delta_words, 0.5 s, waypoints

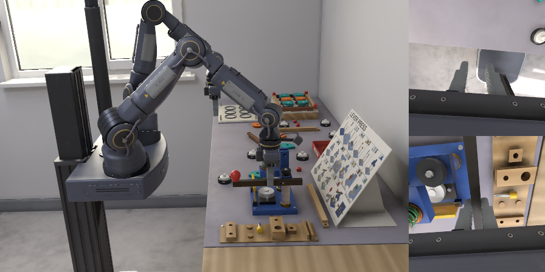R 181 635 1283, 0 100 0, -4 0 -100, 14. L 21 545 1789, 0 100 0, -3 0 -100, 28. Base. Camera 772, -2 34 94, 100 5 0

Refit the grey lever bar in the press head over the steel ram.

R right 11 up 96 away 46 close 14 L right 0 B500500500
